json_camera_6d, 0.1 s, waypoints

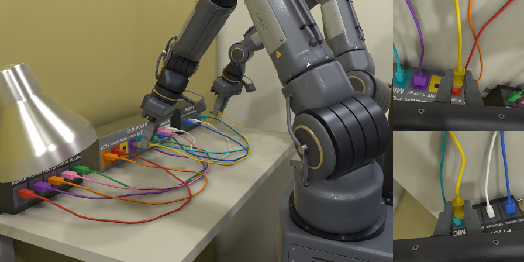R 74 -69 1360, -30 81 51, -69 18 -70, 15. L -125 27 985, -40 86 32, -25 24 -94, 15. Base. Camera 345, 0 -97 -25
{"right": {"position": [0.074, -0.069, 1.360], "rotation": [0.657, 0.564, -0.500, -0.689, 0.182, -0.701], "gripper": 0.015}, "left": {"position": [-0.125, 0.027, 0.985], "rotation": [0.880, 0.460, -0.119, -0.250, 0.236, -0.939], "gripper": 0.015}, "base": [0.000, 0.000, 0.000]}

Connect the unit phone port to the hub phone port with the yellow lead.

{"right": {"position": [0.044, -0.063, 1.377], "rotation": [0.775, 0.525, -0.352, -0.520, 0.212, -0.827], "gripper": 0.000}, "left": {"position": [-0.140, 0.029, 1.017], "rotation": [0.830, 0.500, -0.248, -0.398, 0.220, -0.891], "gripper": 0.000}, "base": [0.000, 0.000, 0.000]}
